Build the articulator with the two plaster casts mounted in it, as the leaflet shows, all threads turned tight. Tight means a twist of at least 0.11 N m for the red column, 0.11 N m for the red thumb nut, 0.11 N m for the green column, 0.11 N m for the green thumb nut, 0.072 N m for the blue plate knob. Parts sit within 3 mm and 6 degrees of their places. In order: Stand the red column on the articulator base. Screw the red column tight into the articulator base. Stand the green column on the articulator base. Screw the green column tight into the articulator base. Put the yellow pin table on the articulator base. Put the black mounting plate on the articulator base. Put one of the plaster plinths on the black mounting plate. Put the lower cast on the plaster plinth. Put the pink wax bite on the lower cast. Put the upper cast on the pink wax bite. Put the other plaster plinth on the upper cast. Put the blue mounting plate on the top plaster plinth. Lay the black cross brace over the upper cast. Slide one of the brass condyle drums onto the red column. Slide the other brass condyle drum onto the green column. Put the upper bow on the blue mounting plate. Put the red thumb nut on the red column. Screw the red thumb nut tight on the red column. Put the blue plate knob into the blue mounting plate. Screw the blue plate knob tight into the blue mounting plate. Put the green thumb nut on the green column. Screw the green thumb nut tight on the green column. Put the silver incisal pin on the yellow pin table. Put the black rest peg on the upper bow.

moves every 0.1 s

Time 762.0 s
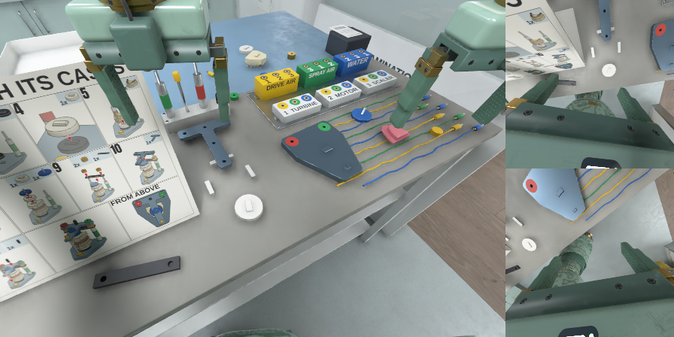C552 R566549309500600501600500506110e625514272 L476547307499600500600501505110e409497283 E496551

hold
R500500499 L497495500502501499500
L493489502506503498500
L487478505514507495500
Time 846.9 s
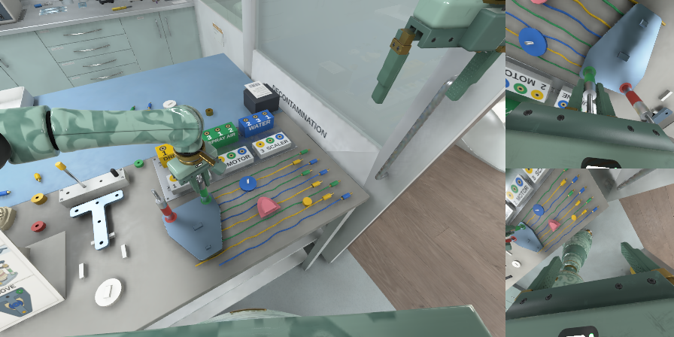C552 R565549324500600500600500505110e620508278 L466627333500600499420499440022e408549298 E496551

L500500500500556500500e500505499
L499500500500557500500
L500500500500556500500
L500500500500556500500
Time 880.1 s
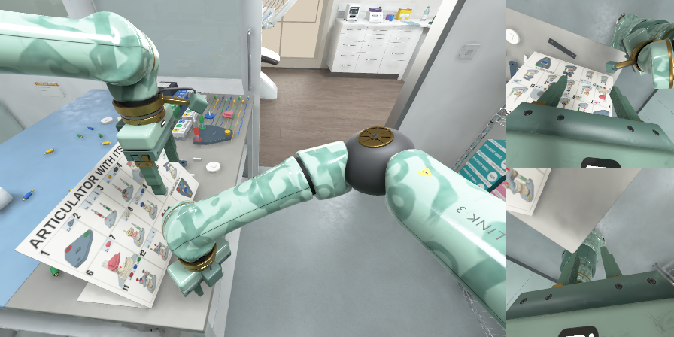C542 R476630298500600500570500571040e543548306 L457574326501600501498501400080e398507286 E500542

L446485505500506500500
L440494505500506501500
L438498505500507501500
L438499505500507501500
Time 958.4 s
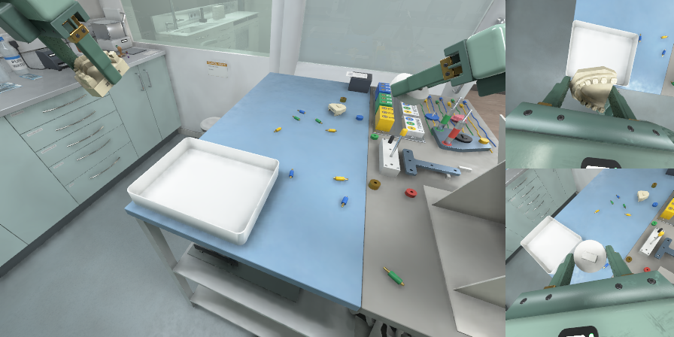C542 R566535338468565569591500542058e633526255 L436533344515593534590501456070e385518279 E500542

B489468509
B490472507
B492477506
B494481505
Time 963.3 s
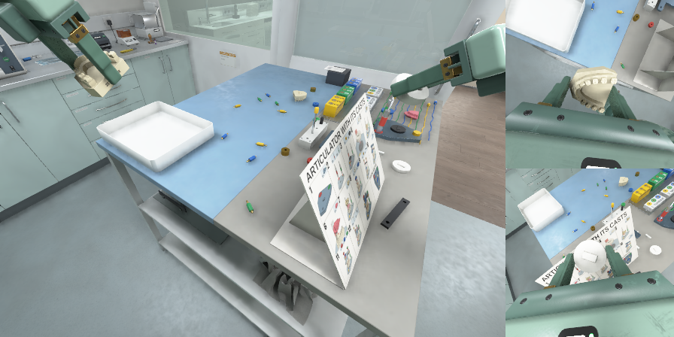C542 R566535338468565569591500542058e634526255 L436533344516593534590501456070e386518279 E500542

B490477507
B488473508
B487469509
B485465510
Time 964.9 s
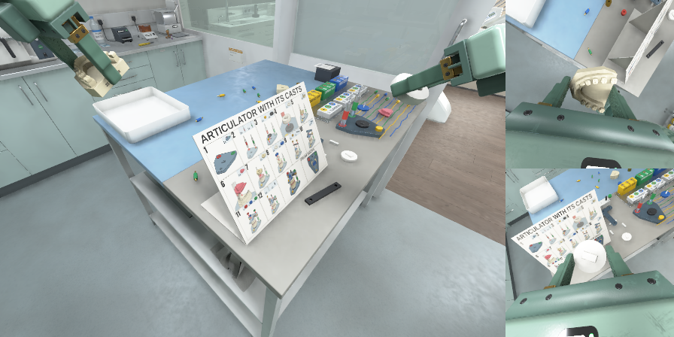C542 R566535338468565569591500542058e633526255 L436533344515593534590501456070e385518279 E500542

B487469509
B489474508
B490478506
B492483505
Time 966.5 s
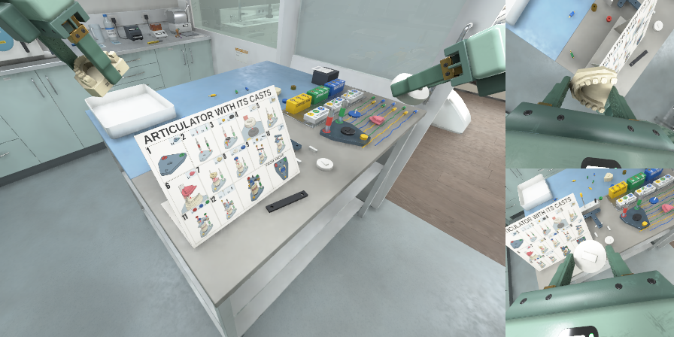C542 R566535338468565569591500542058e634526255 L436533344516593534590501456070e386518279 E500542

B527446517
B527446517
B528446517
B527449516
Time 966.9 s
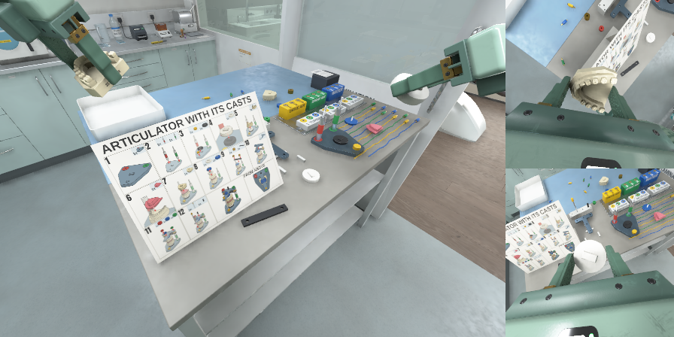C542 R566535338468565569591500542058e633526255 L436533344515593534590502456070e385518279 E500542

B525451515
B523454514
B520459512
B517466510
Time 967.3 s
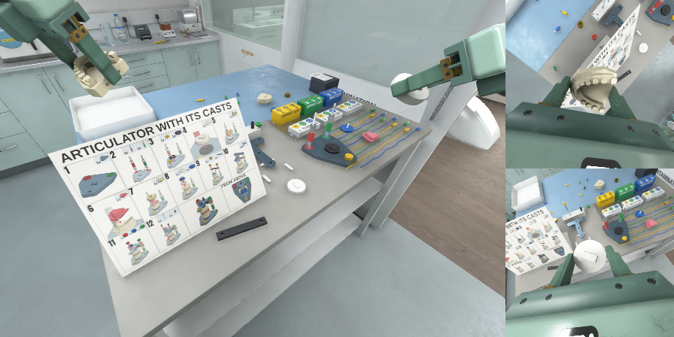C542 R566535338468565569591500542058e633526255 L436533344515593534590502456070e385518279 E500542

B514473508
B510479507
B506487504
hold
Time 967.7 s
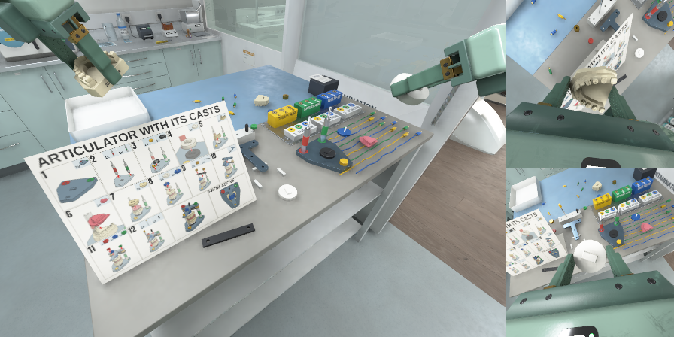C542 R566535338468565569591500542058e633526255 L436533344515593534590502456070e385517279 E500542

B502498501
B504496502
B506493502
B509491503
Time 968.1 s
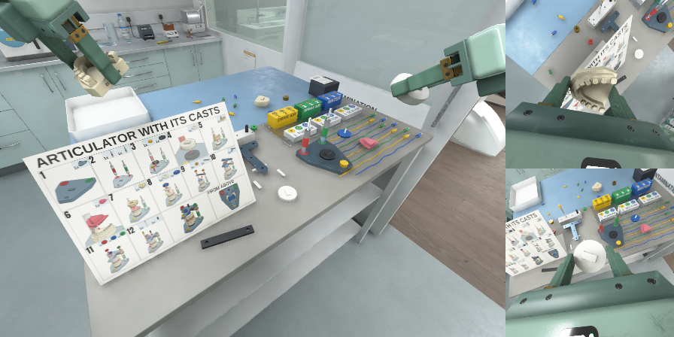C542 R566535338469565570591500542058e634526255 L436533344516593534590501456070e386518279 E500542

B512488504
B514485505
B516482506
B519480507
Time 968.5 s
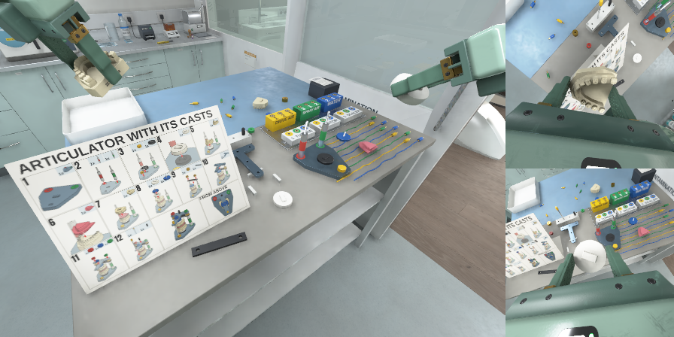C542 R566535338468565569591500542058e634526255 L436533344516593534590501456070e386518279 E500542

B520479508
B522477508
B524475508
B526473509
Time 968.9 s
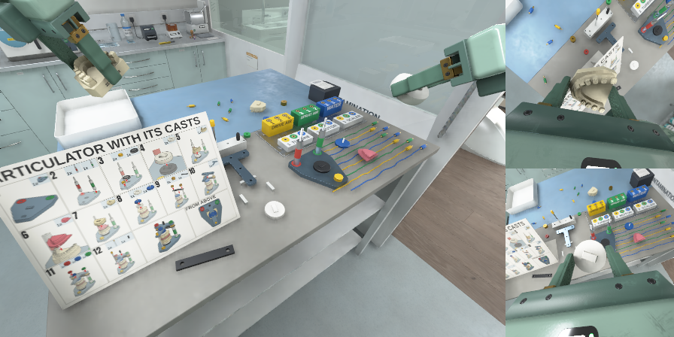C542 R566535338468565570591500542058e634526255 L436533344515593534590501456070e386518279 E500542

B526472510
B527471510
B528470510
B528470510
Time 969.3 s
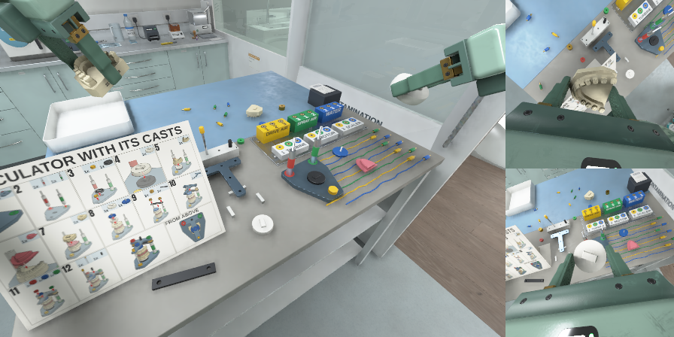C542 R566535338468565569591500542058e633526255 L436533344515593534590501456070e385518279 E500542

B529470511
B529470511
B528470510
B527471510
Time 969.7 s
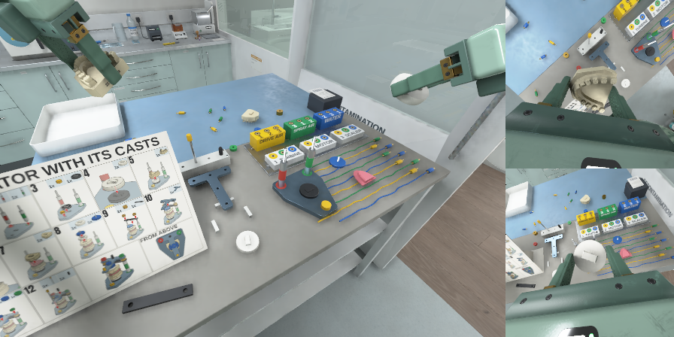C542 R566535338468565569591500542058e633526255 L436533344515593534590501456070e385518279 E500542

B527472510
B526473509
B524474508
B523475508
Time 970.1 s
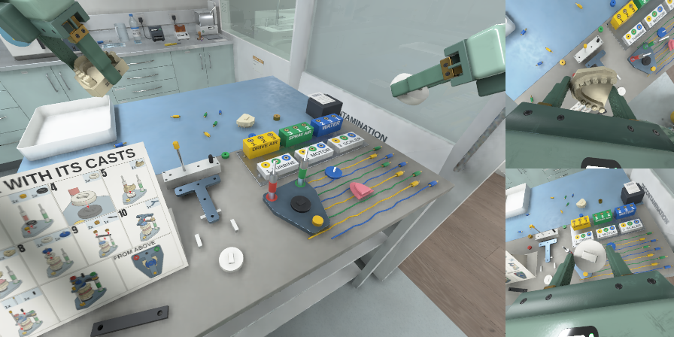C542 R566535338468565569591500542058e633526255 L436533344515593534590501456070e385518279 E500542

B521478508
B519480507
B517482506
B515484506
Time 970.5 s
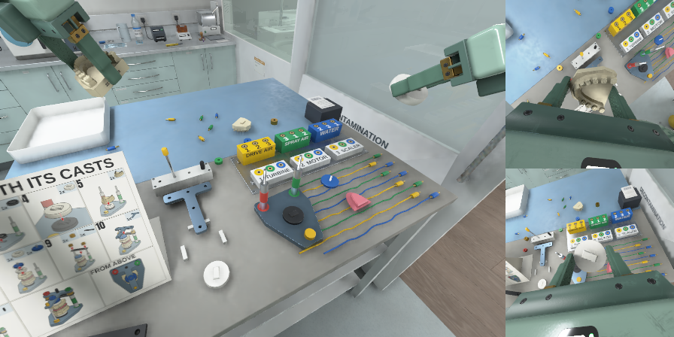C542 R566535338468565569591500542057e633526255 L436533344515593534590501456070e385518279 E500542

B512487505
B510489504
B508492502
B505495501
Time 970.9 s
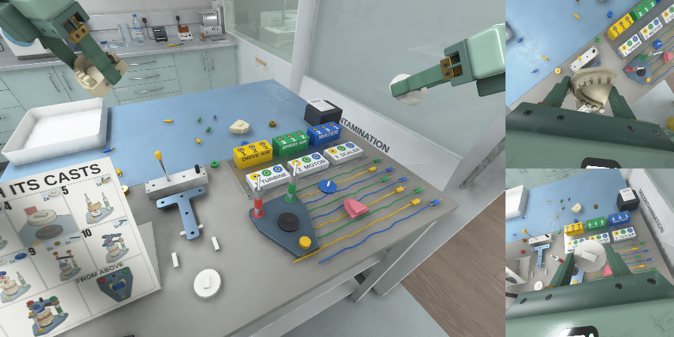C542 R566535338468565569591500542057e633526255 L436533344515593534590501456070e385518279 E500542

hold
hold
hold
hold
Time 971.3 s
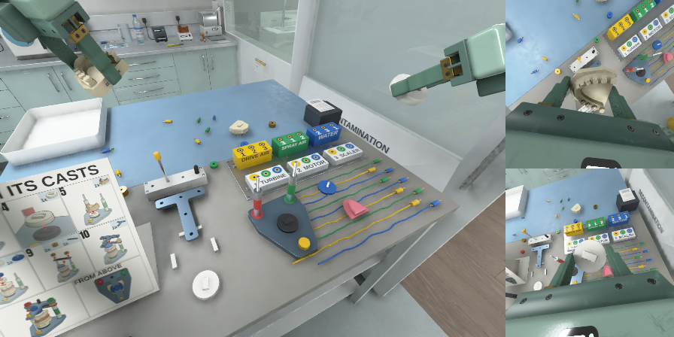C542 R566535338468565569591500542057e633526255 L436533344515593534590501456070e385518279 E500542

hold
R496507499499499499500
R491515498499498498500
R483528497498496497500
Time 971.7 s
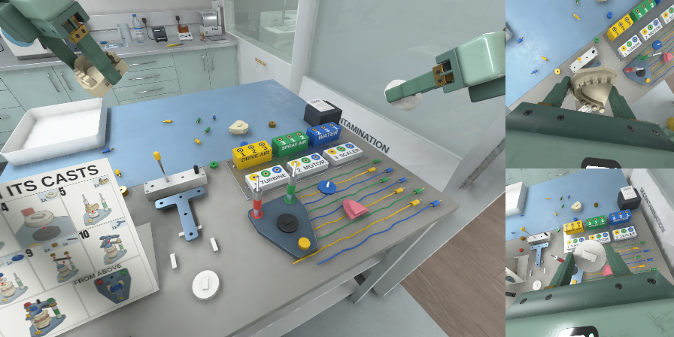C542 R564538338468566568590499543057e633526256 L436533344515593534590501456070e385518279 E500542

R477540496496494496500
R474547496494492494500
R472548495493490494500
R472549494493489494500
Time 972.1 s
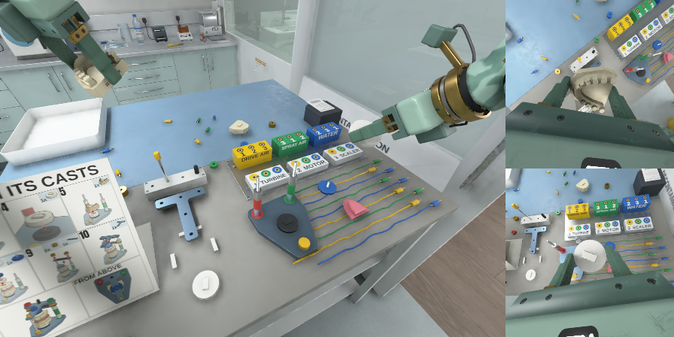C542 R553558337467574559584496554057e630528264 L436533344515593534590502456070e385518279 E500542

R472549494493488493500e486506526
R472549494493488494500e484505526
R472548494493488495500
R472548494493487495500
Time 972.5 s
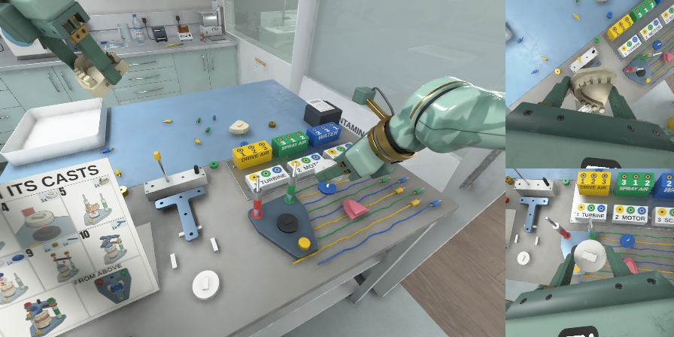C542 R540580335465583544572495569057e623532276 L436533344515593534590502456070e385518279 E500542

R473547495494488495500
R473548495494489496500
R474547495495489497500
R478543496496491498500
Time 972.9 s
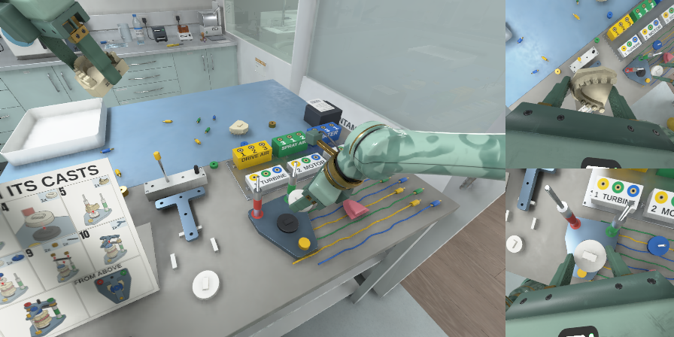C542 R528602333464589529558498581057e613540287 L436533344515593534590502456070e385518279 E500542

R484537497497494499500
R492527498498496500500
R498516499
R500506499
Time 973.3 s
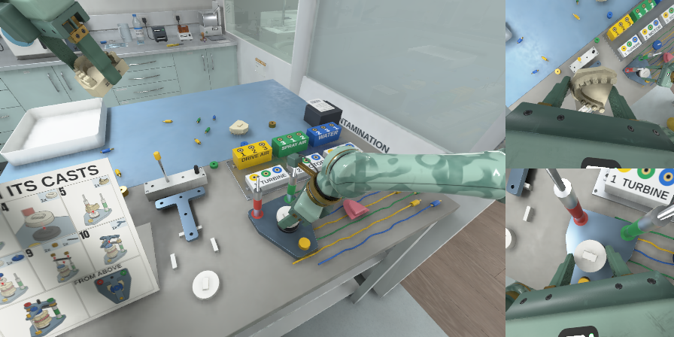C542 R524615332463590523553500585057e608547291 L436533344515593534590501456070e385518279 E500542

R500501499
hold
hold
hold
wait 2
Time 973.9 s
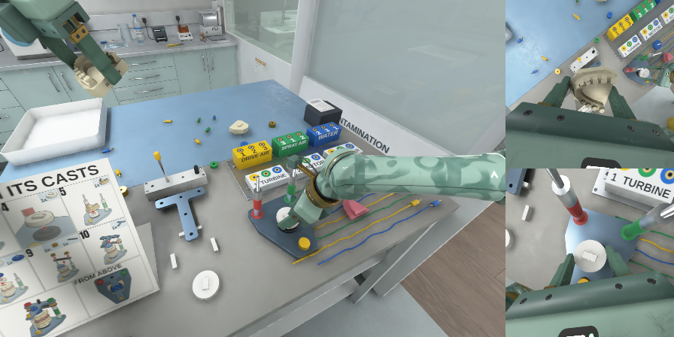C542 R524615332463590523553500585057e608548291 L436533344515593534590501456070e385518279 E500542

R502503502500498500500
R503507504500496500500
R502508503
R501508500
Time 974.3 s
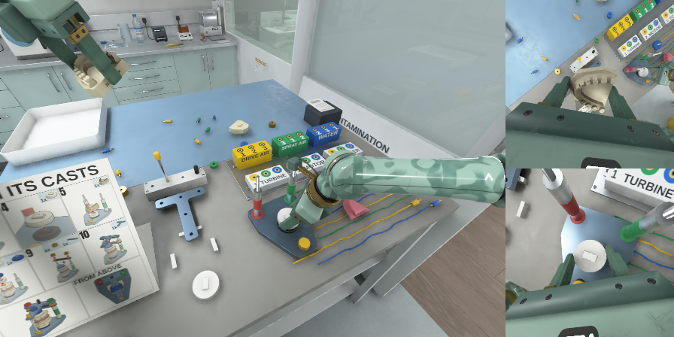C542 R524618334462590522550500587057e608549291 L436533344515593534590501456070e385518279 E500542

R500506499
R500504499
hold
R500500500
hold
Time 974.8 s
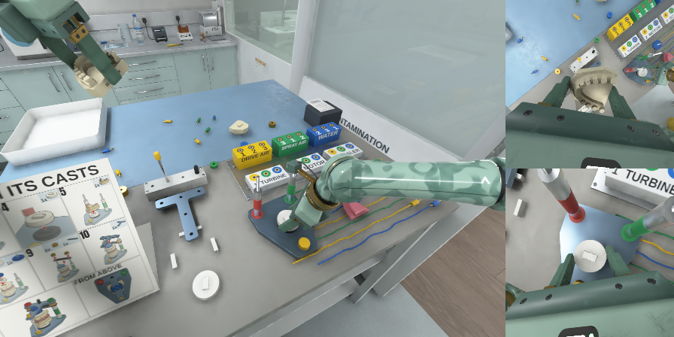C542 R524620334462590522550500587057e608551291 L436533344515593534590501456070e385518279 E500542

hold
R500500500500499500513
hold
hold
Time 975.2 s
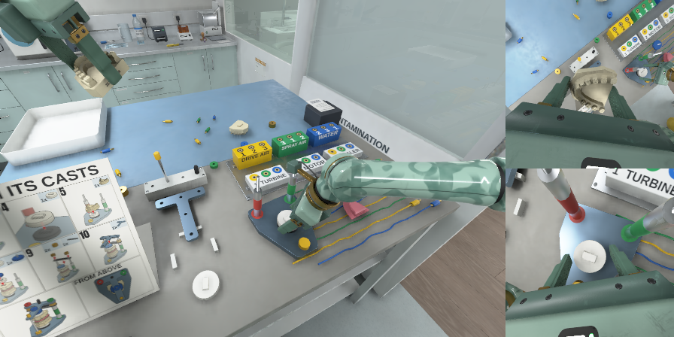C542 R524620334461590521549500587070e608551291 L436533344515593534590501456070e385518279 E500542

R500500499
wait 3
R500491500 L507497504501504500500
R502482499500500499500 L517495509501509501500
R511471499499500497500e507477497 L532493517502518502500
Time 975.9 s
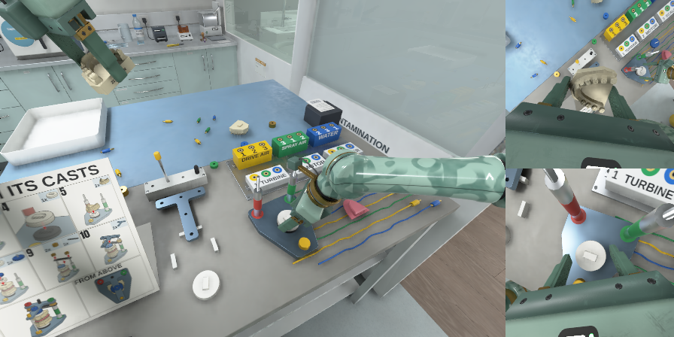C542 R525616334462590521549500587070e608548291 L440533346517593534587502450070e388517282 E500542

R522463498497500494500 L547492523504526503500
R534461498495500491500 L556495524505531504500
R542462497494500489500 L560498521506533504500
R546463497493500488500 L562503517506535504500
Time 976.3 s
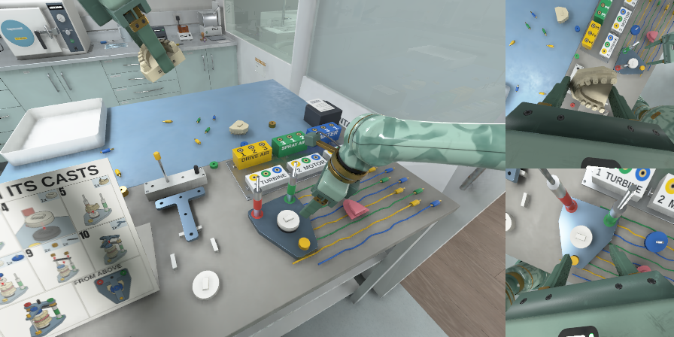C542 R538600333473595516549499587070e613536286 L462530356526592529556510418070e406517295 E500542

R546464497492500487500 L562507512507535505500
R546464497492500487500 L562512508507536505500
R545464496493500488500 L561516504508537505500
R541467497494500489500 L560520499509538505500
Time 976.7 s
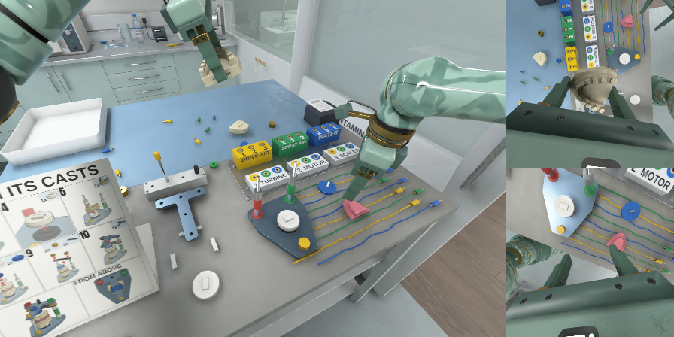C542 R558584331491599505550500587070e617525280 L490536360533592521503521402070e429521303 E500542

R535471497495500491500 L559523495509539506500
R525479498497500494500 L557527491510541507500
R516488499 L555530487512543508500
R507494499499500498500 L549533485512544508500
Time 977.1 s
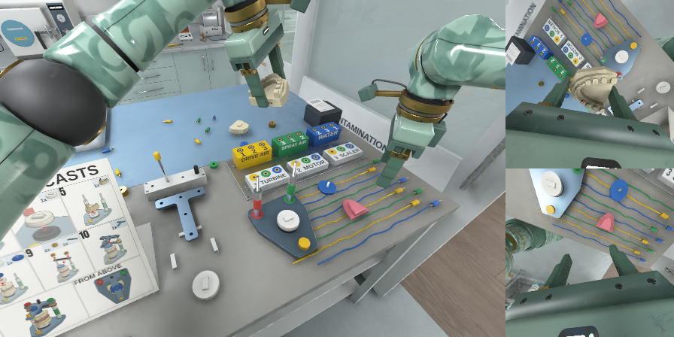C542 R569575330499600501550500587070e619520277 L514547357533593514444531424070e449529306 E500542

L544536482512545508500
L538539480512546509500
L531540479512546509500
L522543478510546510500
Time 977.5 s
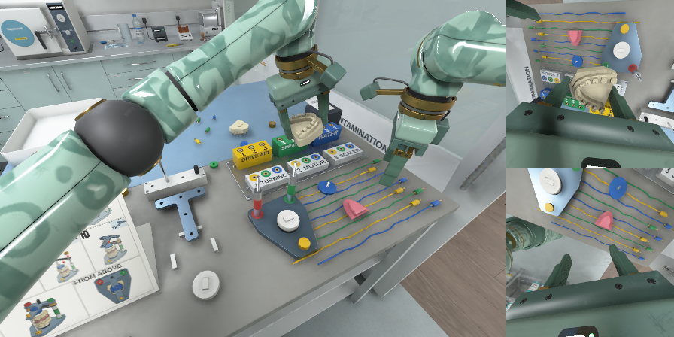C542 R570575330500600500550500587070e618520277 L532565349527596509405529485070e463539304 E500542

L514545477509546511500
L505548477508545511500
L496552477506546511500
L485553478502544512500
